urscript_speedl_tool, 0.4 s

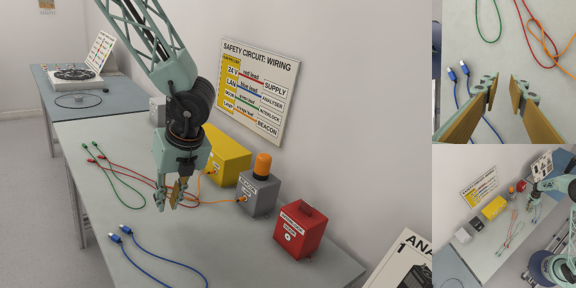R -80 531 646, -16 97 20, 90 6 44, 26. Base. Camera 626, 5 46 89, 99 -11 0

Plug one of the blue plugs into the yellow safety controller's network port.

speedl(in_tool([0.005, -0.121, 0.018, 0.12, 0.06, -0.70]), a=5)
rq_move(218)
set_base([0.000, 0.000, 0.000])
